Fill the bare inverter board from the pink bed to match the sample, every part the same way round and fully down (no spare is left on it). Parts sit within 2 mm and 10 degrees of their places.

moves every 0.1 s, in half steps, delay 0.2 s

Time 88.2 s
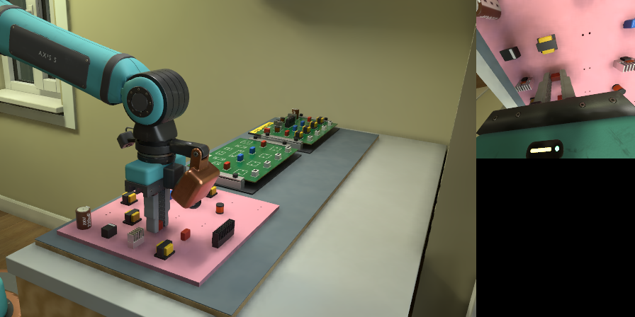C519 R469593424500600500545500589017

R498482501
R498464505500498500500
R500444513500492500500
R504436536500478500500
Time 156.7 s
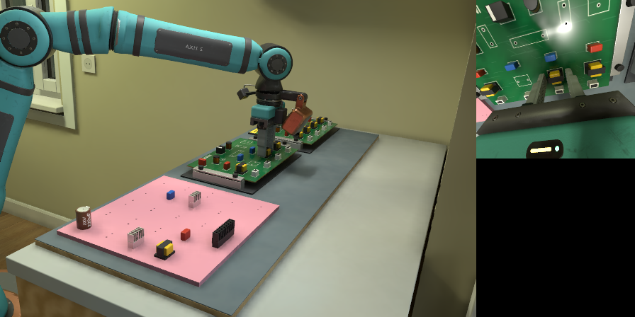C519 R522588520500600500545500589038

R491462482
R482470460
R471482429
R459490400
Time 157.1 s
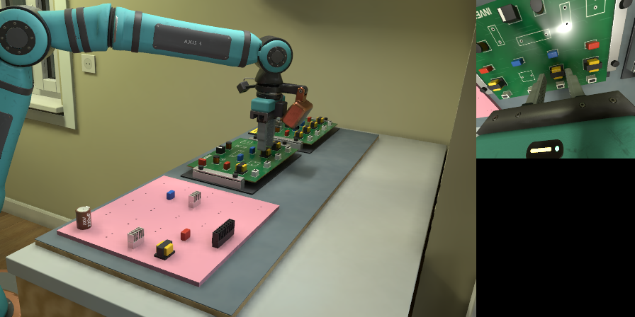C519 R521584519500600500545500589038

R450494378
R443496365
R441496360
R442498357
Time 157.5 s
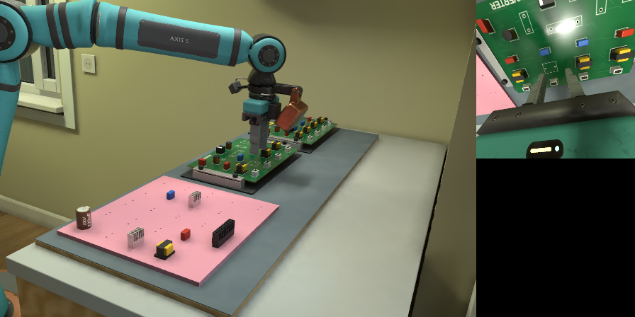C519 R515582504500600500545500589038

R442498357500500500500
R442498357
R442498357
R442496357
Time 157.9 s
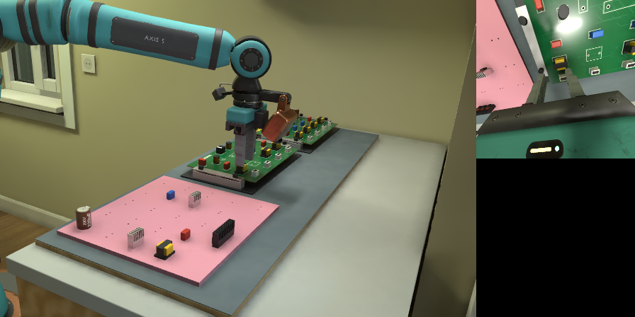C519 R507582482500600500545500589038

R441496355
R441496355
R439498356
R442498357
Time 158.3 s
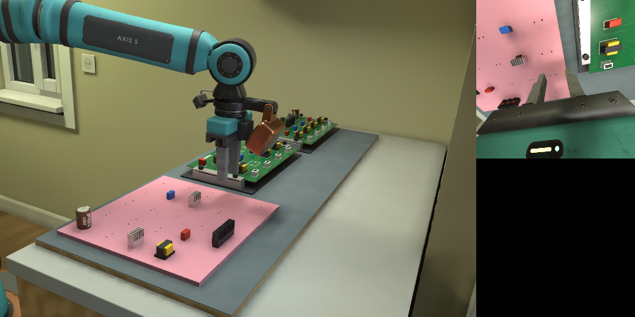C519 R497582457500600501545499589038

R442498357
R442498357
R442498357
R442498357
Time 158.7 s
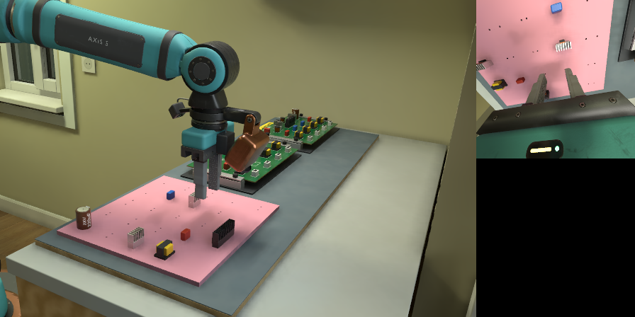C519 R489582437500600501545499589038

R445502364
R449510376
R459516400
R471518429
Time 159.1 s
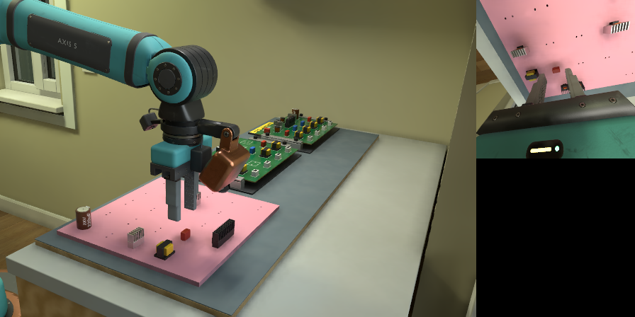C519 R479583413500600501545499589038

R482512460
R491506482
hold
hold
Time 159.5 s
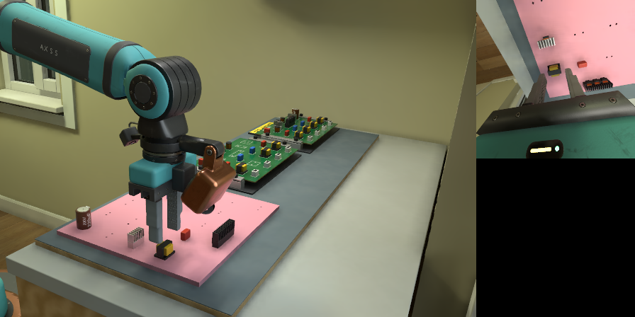C519 R476586404500600501545499589038

hold
hold
hold
R499498503
R500498504
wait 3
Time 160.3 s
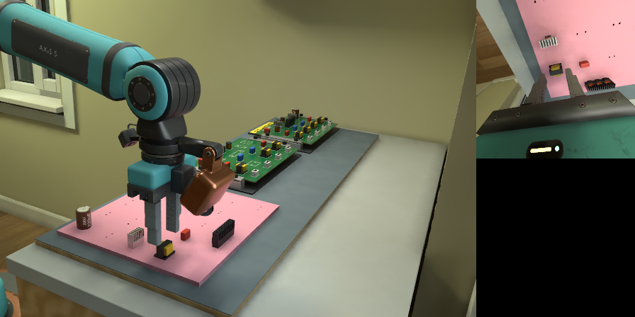C519 R476586404500600500545500589038

hold
R498506501
R498514501
R498524501
R498530501
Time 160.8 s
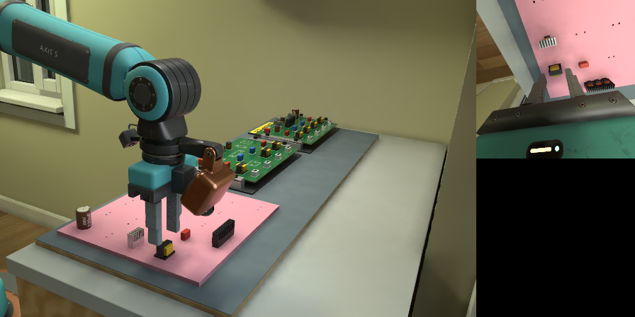C519 R476587404500600500545500589038

R498528501
R498524501
hold
hold
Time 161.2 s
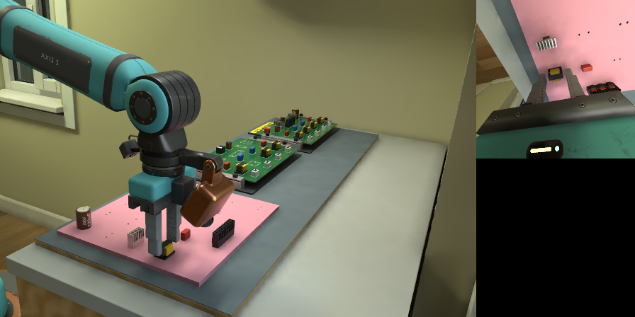C519 R476591404500600500545500589038

R499500503
hold
hold
R498498501500500500462
hold
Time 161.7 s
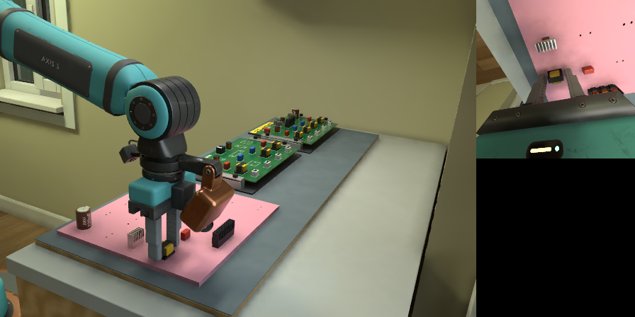C519 R476593404500600500545500589038

R498498501
hold
R498492501
R498484501
R500466504
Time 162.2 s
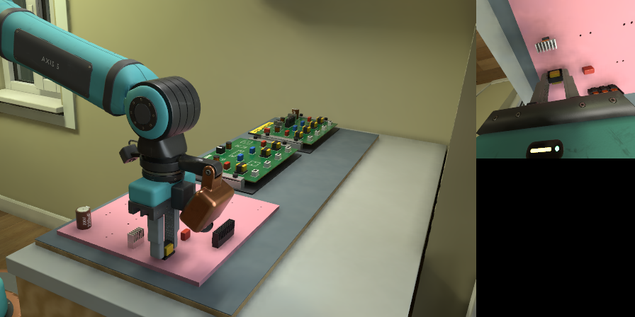C519 R476593404500600500545500589027

R502444513
R509432531
R520434557
R530450586
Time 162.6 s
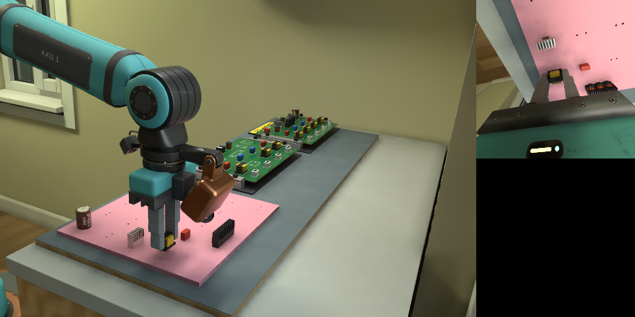C519 R476586405500600500545500589027

R540470612
R546484627
R549494634
R551496638
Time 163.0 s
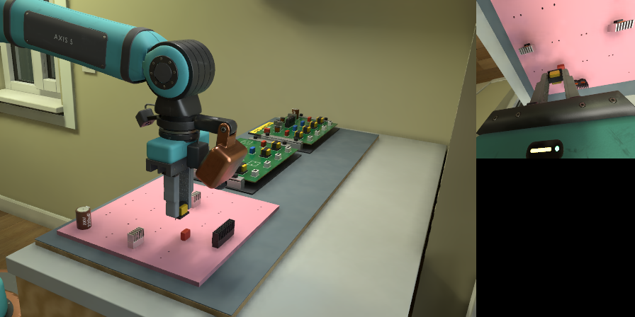C519 R481580418500600500545500589027

R549498639
R549498639
R549498639
R551498638
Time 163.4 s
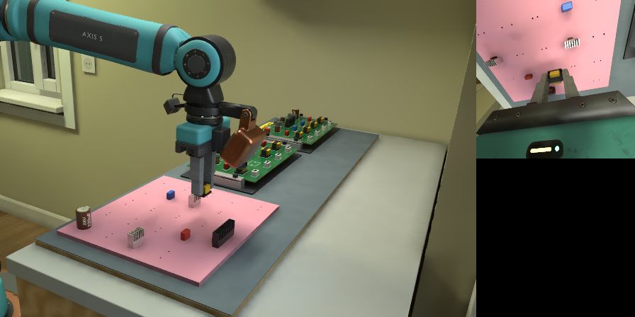C519 R489580439500600499545501589027

R551498638
R551498638
R549498639
R549500639
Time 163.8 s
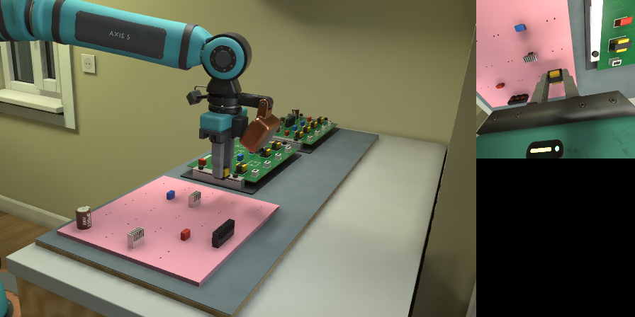C519 R497579460500600499545501589027

R549498639
R550498636
R550498636
R544502623
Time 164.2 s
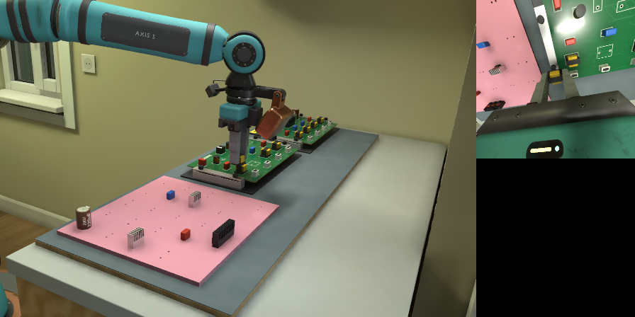C519 R506580485500600499545501589027

R537508605
R526512574
R515512544
R506508521
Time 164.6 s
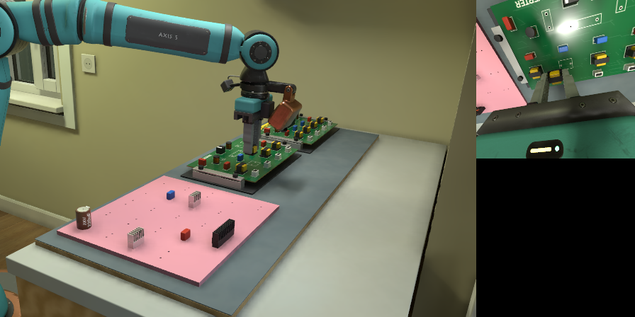C519 R513581502500600500545501589027

hold
hold
R498498501
hold
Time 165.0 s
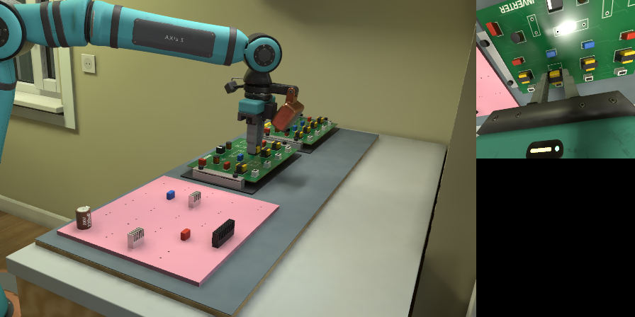C519 R514582505500600500545500589027

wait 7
R496496496
hold
hold
hold
hold
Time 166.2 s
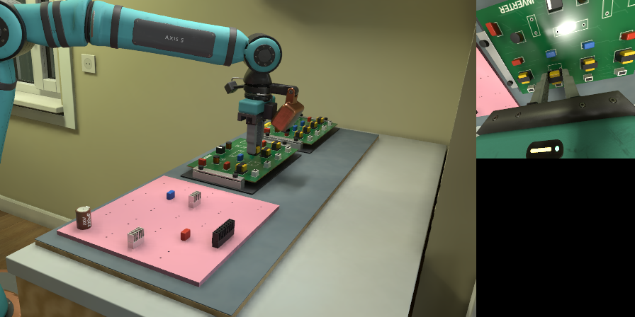C519 R514582505500600500545500589027

R499502498
R497508499
R497516499
R497520499
R497518499
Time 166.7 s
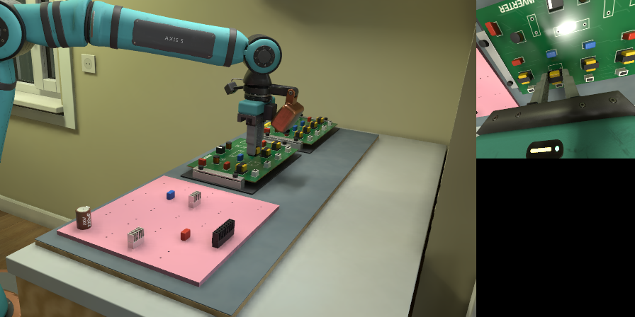C519 R514584505500600500545500589027

R499516498
R497510499
R497508499
R497508499
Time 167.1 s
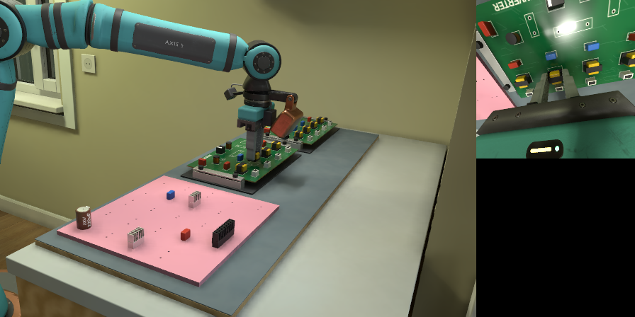C519 R514586505500600500545500589027

R497508499
R497506499
hold
hold
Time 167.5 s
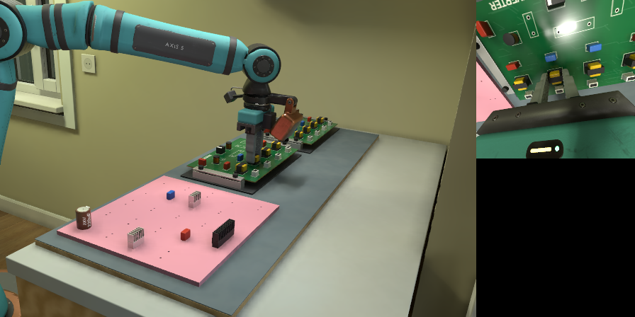C519 R514588505500600500545500589027

hold
R499498498500502500540
R499498498500502500540
R499498498500500500531
hold
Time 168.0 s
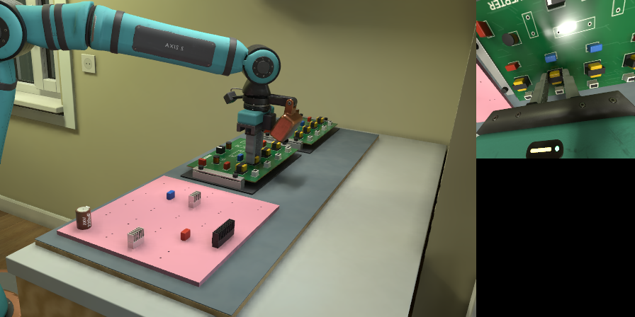C519 R514589505500600500545500589048

hold
hold
R497492499
R497484499
R496472497
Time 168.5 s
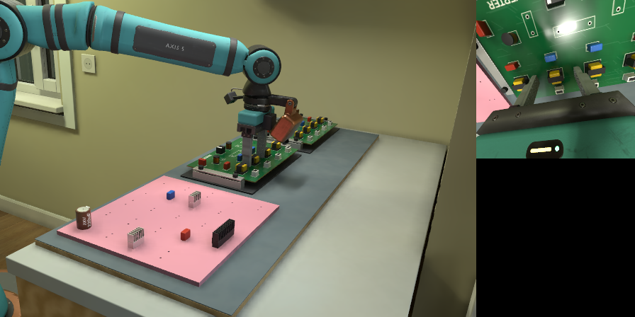C519 R514589505500600500545500589068

R496462496
R494462483
R490472462
R486482431
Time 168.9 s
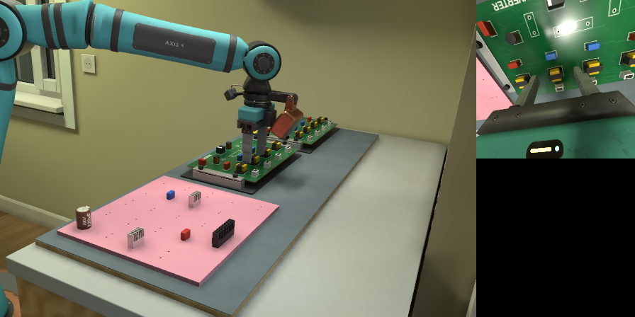C519 R514586505500600500545500589068

R480492398
R476494373
R473496357
R472498351
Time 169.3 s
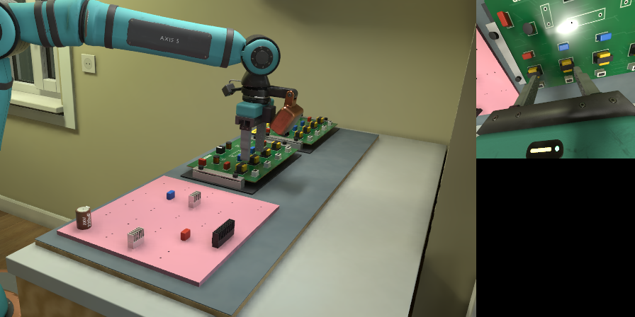C519 R512582496500600500545500589068

R471498349
R473498348
R472498346
R472498346
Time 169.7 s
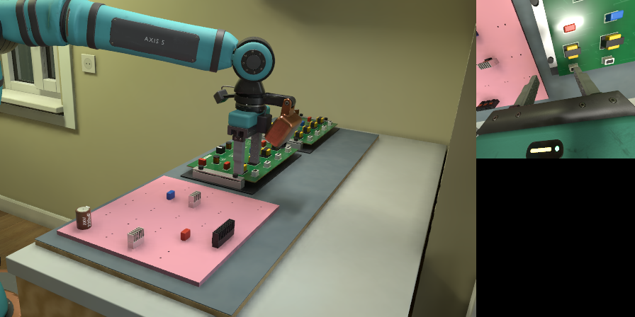C519 R508582471500600501545499589068

R470498347
R471498349
R471498349
R474500354
